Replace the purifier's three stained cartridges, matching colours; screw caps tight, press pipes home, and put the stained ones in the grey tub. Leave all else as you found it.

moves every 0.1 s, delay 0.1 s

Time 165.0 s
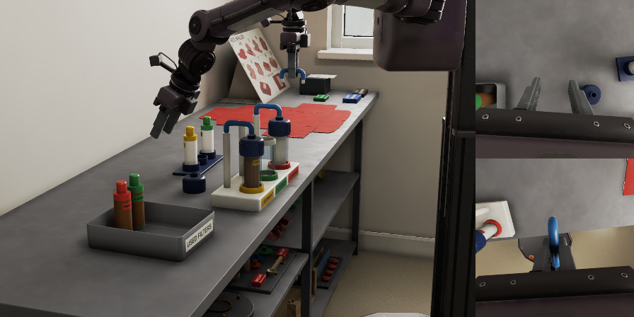C515 R540582767500600500536500593011e582495824 L455599674458587525551500586042e534510610

L513499551500505500500
L513498551500505500500
L513498551500505500500
L513498551501506500500
L513499551500506500500e490502536
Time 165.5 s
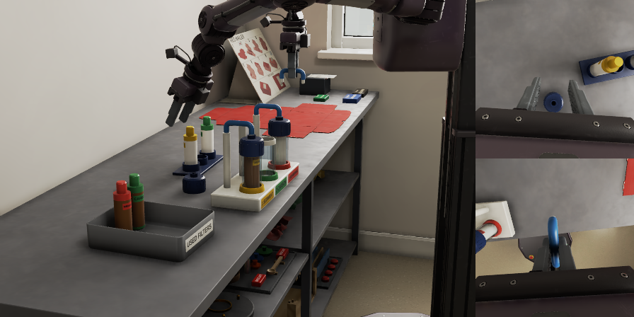C515 R540582767499600500536500593011e582495824 L462598703460587529559500581042e528511626

L513498550500505501500e491501539
L513498551500505501500e494501539
L513499550501505500500
L513498550501505500500
L513498550500505500500
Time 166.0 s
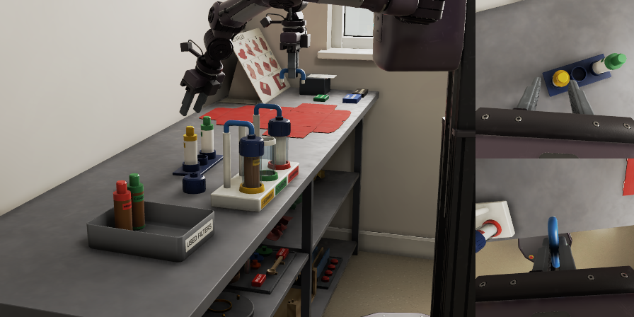C515 R540582767499600500536500593011e582495824 L469598732463587533567500574042e525512647

L514498550500506500500
L513499548500506500500
L512498545501505501500
L510498536501503501500
L507498523500502500500
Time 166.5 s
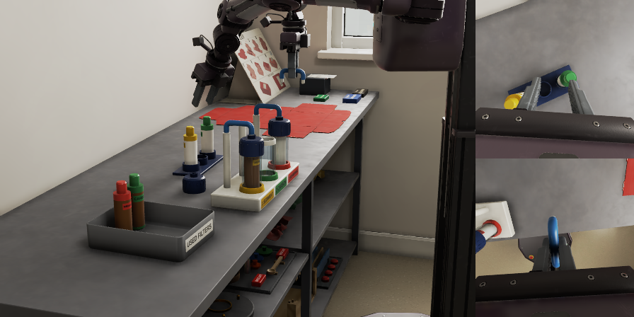C515 R540582767499600500536500593011e582495824 L475598758467587537574500567042e528515668

L504498511
hold
L501499499
hold
hold
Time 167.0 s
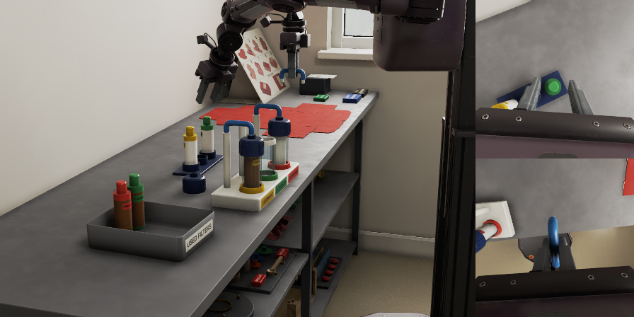C515 R540582767500600500536500593011e582495824 L477598763467587537575500566042e530515672

hold
L501499498
L501500497
hold
L501499497
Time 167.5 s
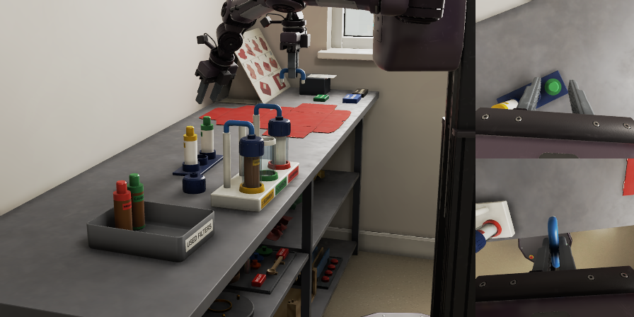C515 R540582767499600500536500593011e582495824 L477598763467587537575500566042e529515672

hold
hold
L502503499
L502509500501501501500
L501518500
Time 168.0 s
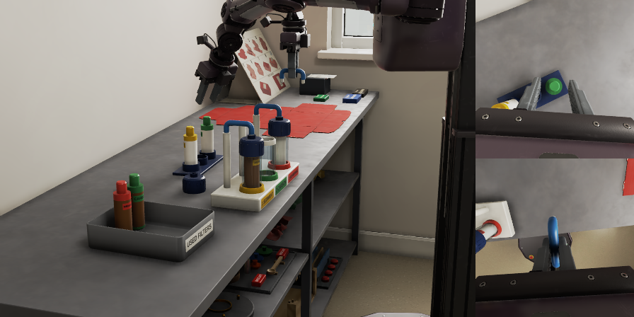C515 R540582767499600500536500593011e582495824 L477599763467587537575500566042e529517671

L501524499
L502523499
L502519499
L502514499
L502509499
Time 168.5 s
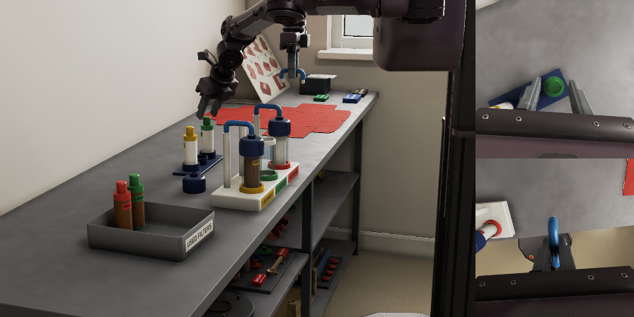C515 R540582767500600500536500593011e582495824 L477611763467586538575500566042e530524673

L501505498
hold
hold
L501498499500500500474
hold
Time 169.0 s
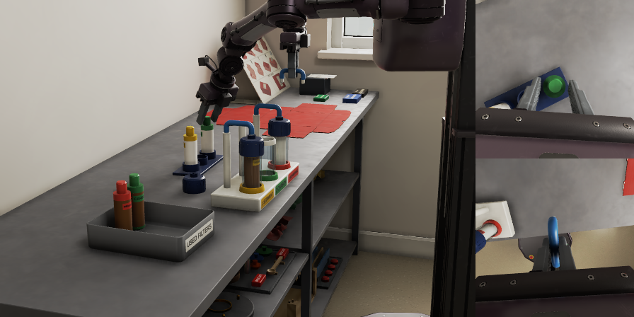C515 R540582767499600500536500593011e582495824 L477613763467586538575500566042e530525673

hold
hold
hold
hold
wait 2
L501493498
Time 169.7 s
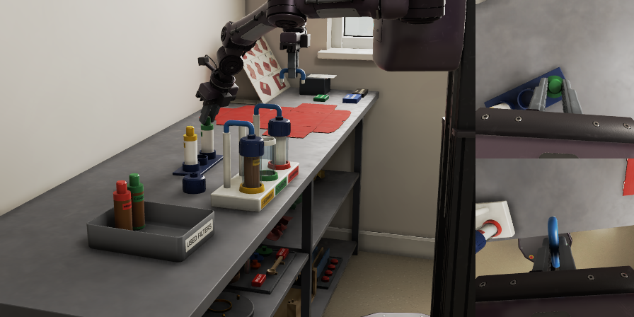C515 R540582767500600500536500593011e582495824 L477613763467586538575500566021e530524673

L501485498
L502474498500499500500
L503465497500497500500
L505458491500493500500
L509454483499491499500e498470486
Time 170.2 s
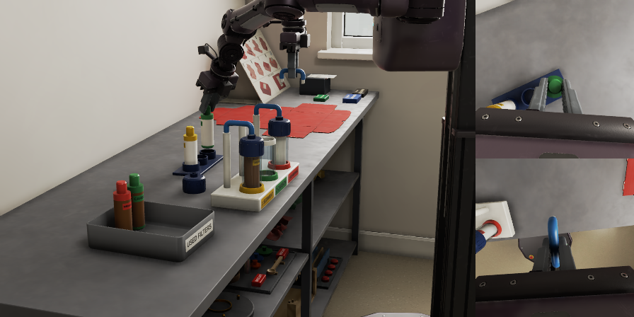C515 R540582767500600500536500593011e582495824 L477600762466586537573500568021e529515669

L515458473499490499500
L519465465500490499500
L522473460500490500500
L524478457500490500500
L525480456500491499500
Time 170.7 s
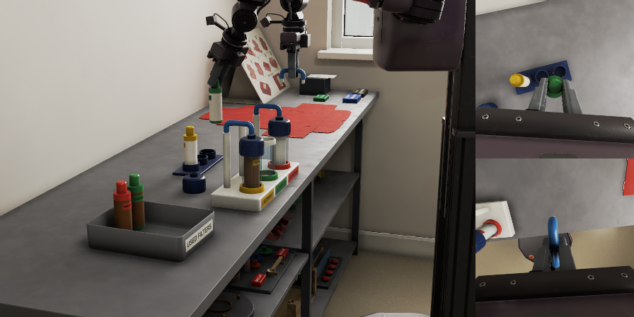C515 R540582767500600500536500593011e582495824 L486581745460587529559500581021e527503651

L525480456500491499500
L525480456500490500500
L526480455499490500500
L525480455499491499500e512478471
L525479456500491499500e520464472
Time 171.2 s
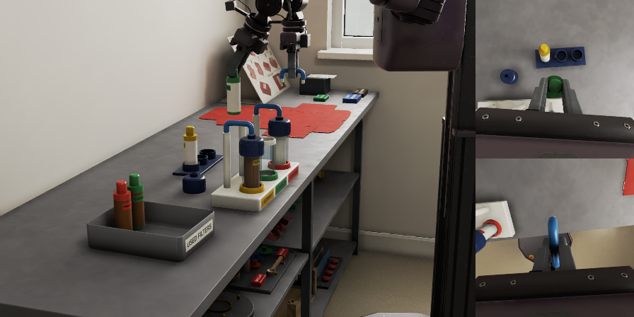C515 R540582767500600500536500593011e582495824 L499570721455587522543500590021e530494632

L526479456500491500500e524463473
L526481455499490500500e526468473
L526486454499489499500e529471474
L525493456500488499500e527478476
L519511465500488500500e512493487
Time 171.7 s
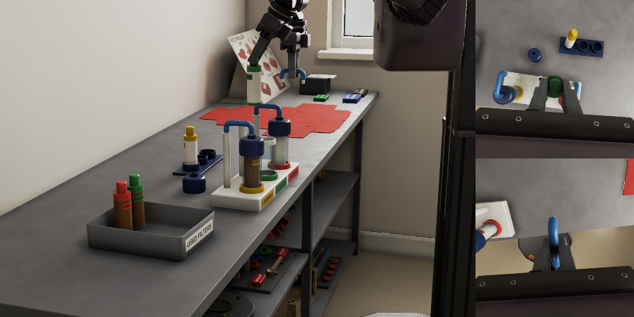C515 R540582767500600500536500593011e582495824 L512560697452587513526500597021e545477617

L512528477500489500500e495505502
L506528489500492500500
L503518496500496500500
L502508499
hold
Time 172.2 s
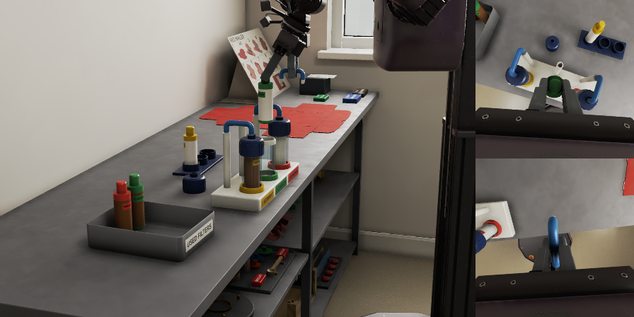C515 R540582767500600500536500593011e582495824 L516571689450587506512500599021e542479619

hold
hold
L501506499
L500513499500499500500
L501517500
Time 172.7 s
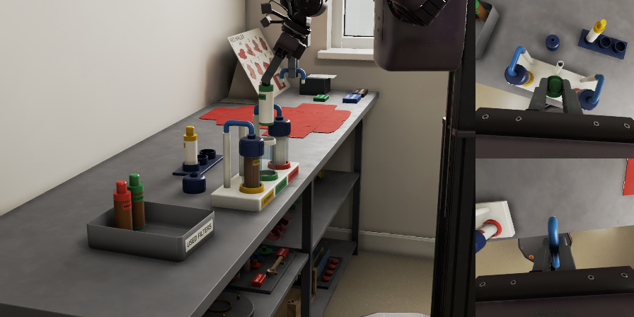C515 R540582767499600500536500593011e582495824 L516573688450587506511500599021e541481620

L502519500
L502519499
L501518499
L501522499
L502527499e490514511
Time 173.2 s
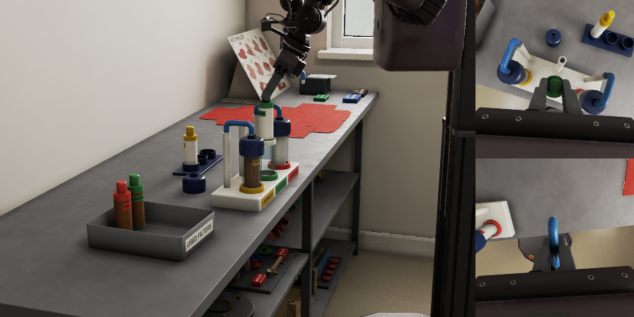C515 R540582767499600500536500593011e582495824 L516584689450587506511500599021e535487624

L501530499
L501532499
L501531499
L502527499
L502519499
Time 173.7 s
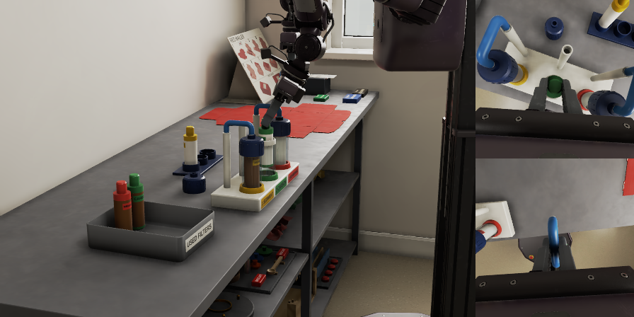C515 R540582767499600500536500593011e582495824 L516601689450587506511500599021e530497629

L502512499
L501505499
hold
hold
hold
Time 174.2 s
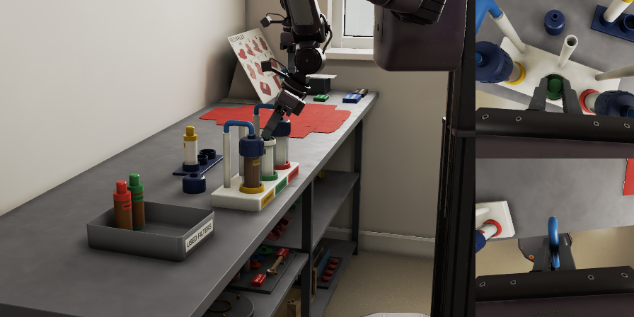C515 R540582767499600500536500593011e582495824 L516606689450586506511500599021e529500630

L501500499500500500521
hold
hold
hold
hold
hold
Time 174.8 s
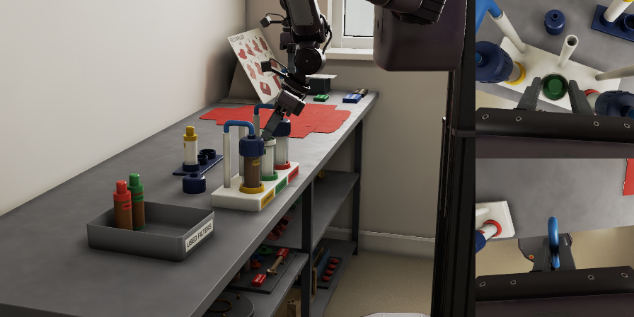C515 R540582767500600500536500593011e582495824 L516606689450586506511500599042e529500630

L501496500
L501490500
L501481499500500499538e506485496
L500471499500499497500
L491468499500499494500
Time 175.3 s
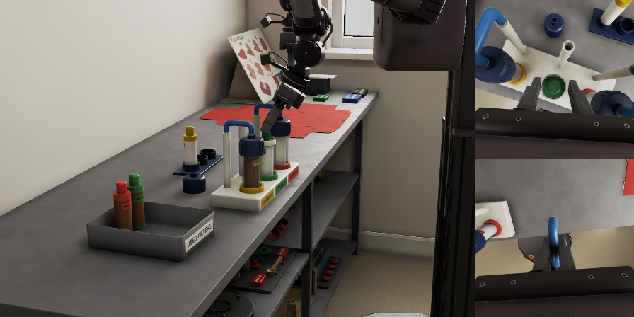C515 R540582767500600500536500593011e582495824 L516598689452587505510500599049e531494628

L476473500499498490500
L462486501499498488500
L455500502500499489500
L452509502500499490500e493511508
L453512501500498491500e490511517
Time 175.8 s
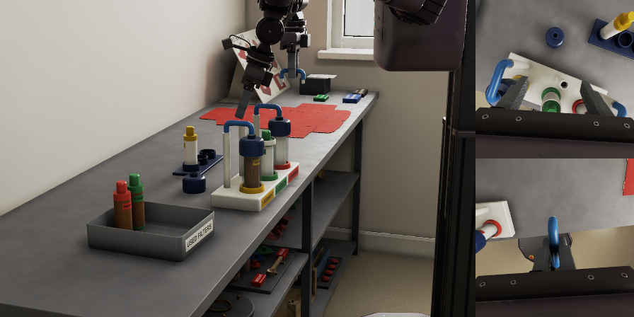C515 R540582767500600500536500593011e582495824 L495593690470595503508499600080e533493624

L455514501500498492500
L456517502500498491500
L462525501499498490500
L471536500499498490500
L483543499500498491500
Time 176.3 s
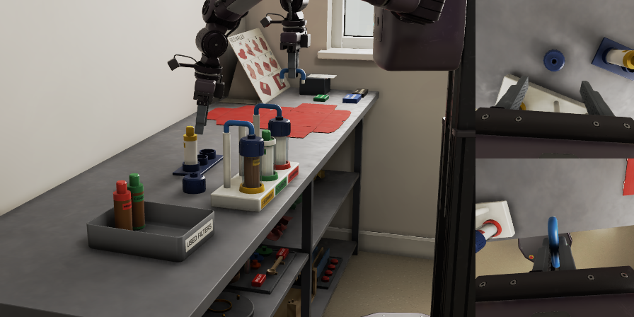C515 R540582767499600500536500593011e582495824 L473607691489599501504500600080e526505640

L494543499500499492500
L501535499499499494500
L502523499500499497500
L502512499500499499500e501517507
hold
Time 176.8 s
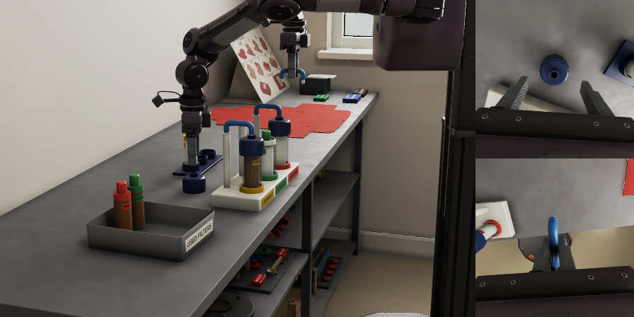C515 R540582767499600500536500593011e582495824 L472623692500600500502500600080e525519649

L502500499500500500500
hold
hold
L501504499
L501510498
L501518498
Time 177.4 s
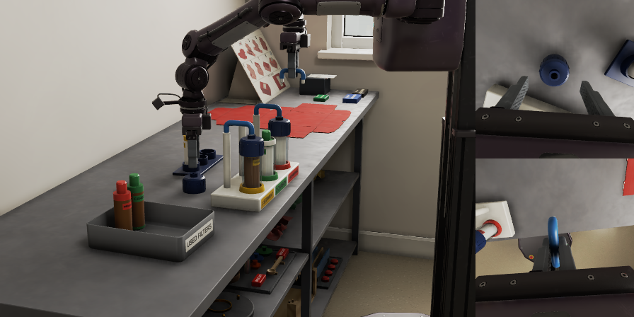C515 R540582767499600500536500593011e582495824 L472625692500600500502500600080e525521650

L500523498
L501524499
L501521499e503521511
L502517499e503520509
L502512499
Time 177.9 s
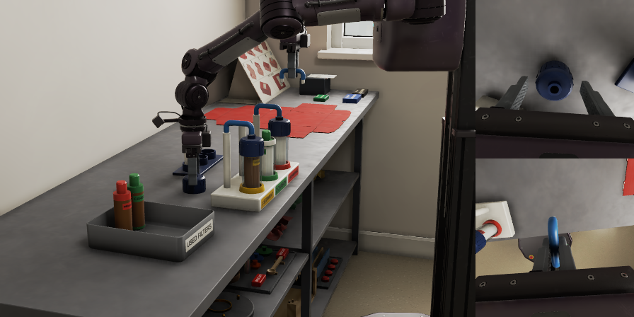C515 R540582767499600500536500593011e582495824 L471637691500600500502500600080e526531654

L502509499
L501507498
L501503499
hold
hold
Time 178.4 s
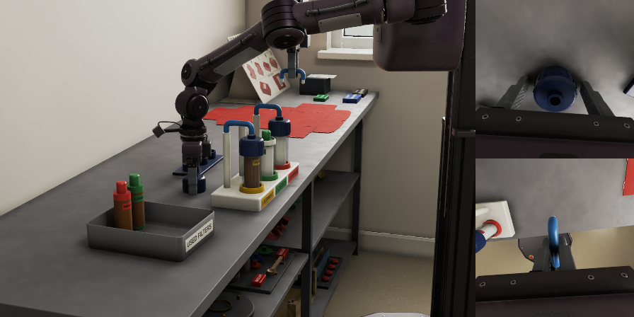C515 R540582767500600500536500593011e582495824 L471641691500600500502500600080e527534655

L502499499500500500472
hold
hold
hold
hold
hold
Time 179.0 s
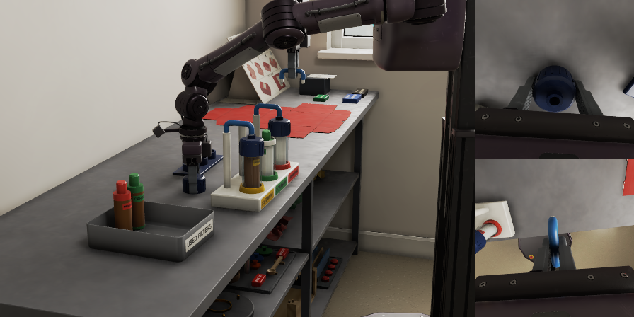C515 R540582767499600500536500593011e582495824 L471641691500600500502500600057e527534656

hold
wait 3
L502494498500500500490
L502486498500498500500
L501473498501492500500
L501463498500485500500
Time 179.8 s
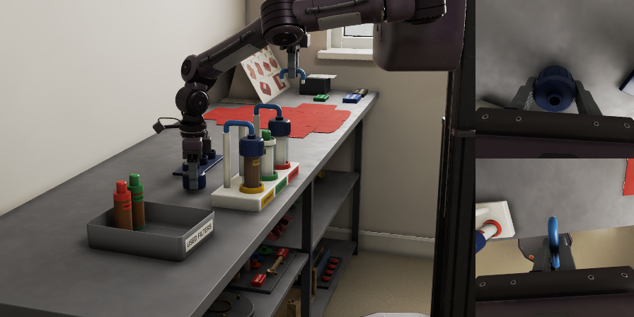C515 R540582767500600500536500593011e582495824 L471635691500600500497500600057e526529652

L502455499500480500500
L503451499500478500500
L504450498500477499500
L507451498500477499500
L517455499500475500500e502473485
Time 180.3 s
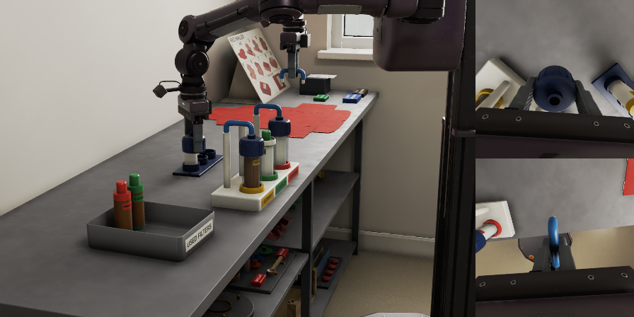C515 R540582767500600500536500593011e582495824 L473609691500600500456500590057e525517643

L527461498500473500500e505466480
L538470496500474500500e508466477
L546479496500476499500e509473478
L549484496500476499500e509481478
L549487496500477499500e509484481
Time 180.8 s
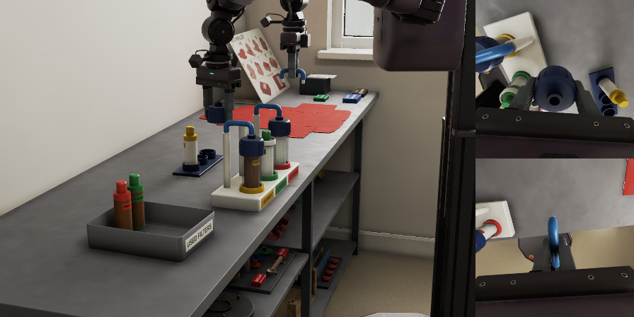C515 R540582767499600500536500593011e582495824 L493594690499600500419499559057e529500629

L549488496500477499500e509486482
L548490497501477499500e510485486
L541501497501476499500e506494490
L533512497500476499500
L519515499500483499500
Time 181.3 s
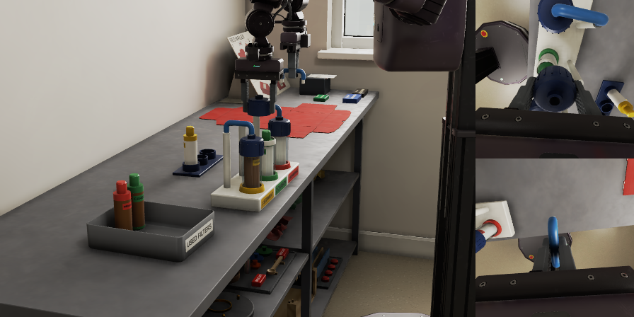C515 R540582767499600500536500593011e582495824 L516592688500600500402500519057e533496621

L507514499500490500500
hold
L501502499500499500500
hold
hold
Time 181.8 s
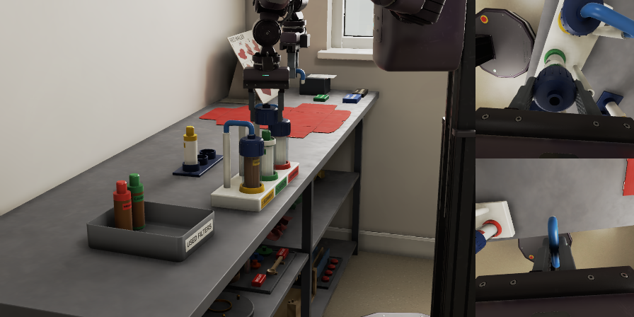C515 R540582767500600500536500593011e582495824 L518596688500600500400500510057e532499621

L501504500
L500510501
L500515501
L501518500
L501517499
